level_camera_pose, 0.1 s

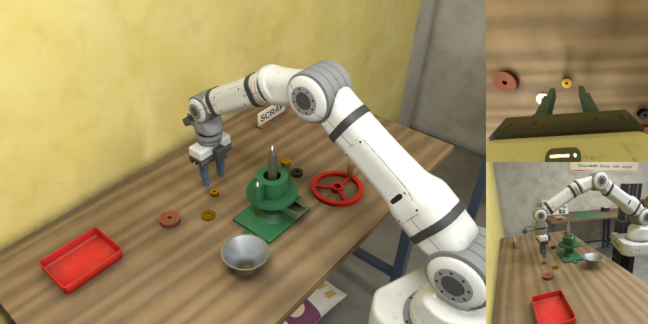R -108 824 1025, 1 100 -1, 68 0 74, 45. Base. Camera 1709, -2 60 80, 100 3 0
R473706506501600499568500574045 B500500500

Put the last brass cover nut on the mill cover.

R473709506
